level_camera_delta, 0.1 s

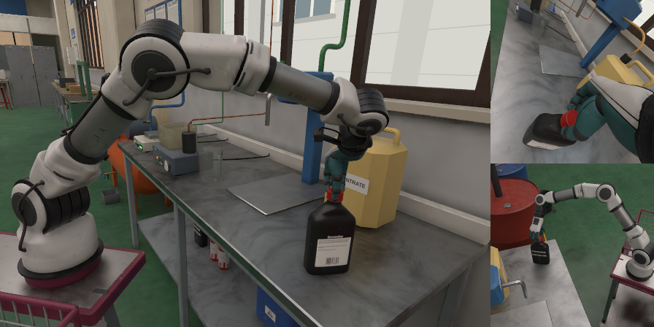R 221 282 672, 0 100 0, 8 0 100, 35, tips 15 19 124, 21 66 125, 4 72 125, -13 63 122. Camera 508, 1 31 95, 100 -3 0

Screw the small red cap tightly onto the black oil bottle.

R500508501500505500488t501513497i499496499m500497499r500502500
